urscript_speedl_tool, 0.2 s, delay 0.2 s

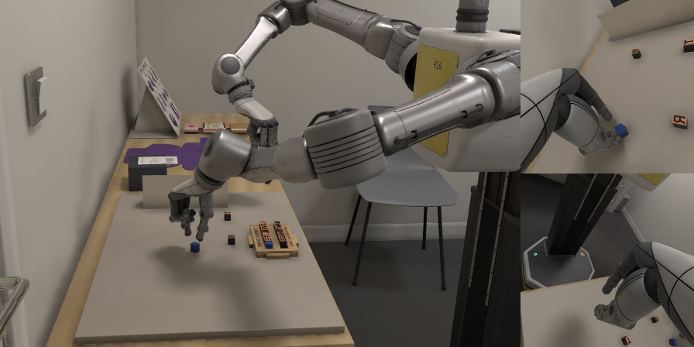R 16 419 1485, 0 100 0, 78 0 -62, 9, tips 16 33 134, 17 69 136, 7 48 80, -11 44 71. L -130 514 1176, 1 100 0, 77 -1 -63, 9, tips 16 -32 135, 16 -69 136, 7 -47 80, -11 -43 71. Base. Camera 577, 1 31 95, 100 -3 0

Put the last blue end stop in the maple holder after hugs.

speedl(in_tool([0.000, 0.000, 0.000, 0.00, 0.00, 0.00]), a=5) # right
rq_move(232) # right
set_thumb([0.000, 0.000, 0.000]) # right
set_index([0.000, 0.000, 0.000]) # right
set_middle([0.000, 0.000, 0.000]) # right
set_ring([0.000, 0.000, 0.000]) # right
speedl(in_tool([0.008, -0.001, 0.020, 0.00, 0.00, 0.00]), a=5) # left
rq_move(228) # left
set_thumb([-0.002, 0.012, 0.000]) # left
set_index([0.001, -0.011, 0.000]) # left
set_middle([0.000, 0.000, 0.000]) # left
set_ring([0.000, 0.000, 0.000]) # left
set_base([0.000, 0.000, 0.00])
